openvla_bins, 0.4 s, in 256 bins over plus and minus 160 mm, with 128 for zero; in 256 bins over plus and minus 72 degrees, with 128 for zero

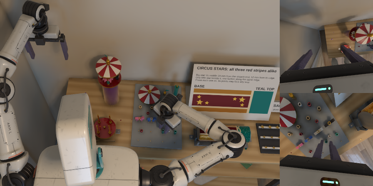R 116 173 1559, -2 51 86, 67 65 -37, 26. L -377 -156 1343, -3 51 86, 100 3 1, 128. Base. Camera 1483, 3 -51 -86

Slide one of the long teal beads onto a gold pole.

127 133 137 128 128 128 51 128 128 128 128 128 128 255 128 128 128
